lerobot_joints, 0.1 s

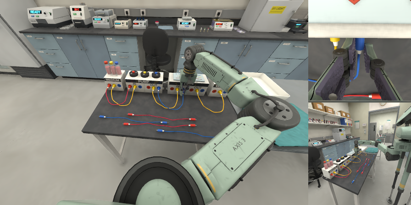R joints 60 100 -84 90 100 -96 31, 759 -139 62, 0 0 -100, -1 -100 0, 12. Torso joints 581. Base. Head 5 47. Camera 235 7 510, 68 6 -73, 9 -100 0
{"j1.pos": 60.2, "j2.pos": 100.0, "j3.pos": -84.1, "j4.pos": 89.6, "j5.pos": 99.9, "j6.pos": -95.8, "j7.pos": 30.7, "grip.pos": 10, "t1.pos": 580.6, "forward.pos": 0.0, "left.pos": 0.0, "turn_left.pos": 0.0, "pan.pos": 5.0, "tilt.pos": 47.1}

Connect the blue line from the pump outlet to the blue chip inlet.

{"j1.pos": 58.9, "j2.pos": 99.8, "j3.pos": -84.2, "j4.pos": 87.5, "j5.pos": 99.4, "j6.pos": -95.9, "j7.pos": 29.9, "grip.pos": 0, "t1.pos": 580.6, "forward.pos": 0.1, "left.pos": 0.0, "turn_left.pos": 0.0, "pan.pos": 5.0, "tilt.pos": 47.1}
